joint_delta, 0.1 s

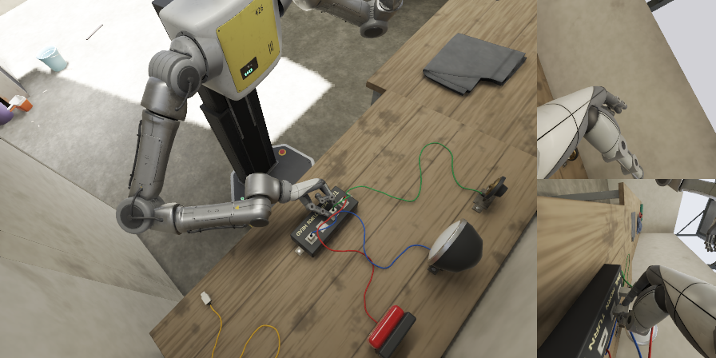R joints 6 58 -27 120 -131 25 123, 521 -202 920, 81 -2 -59, 9 99 10, 5, tips 16 35 133, 17 64 135, 7 49 68, -11 47 60. L joints 26 41 18 135 -140 66 -60, 577 233 1348, 63 -76 16, -78 -62 12, 104, tips 9 10 133, 25 -112 135, 6 -113 135, -11 -113 131. Torso joints 785. Camera 697 -497 1728, -43 29 -86, 77 62 -17

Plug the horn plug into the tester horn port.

R503497489489500493497495t504544476i511451468m500500500r500500500 L502500498497499500499500
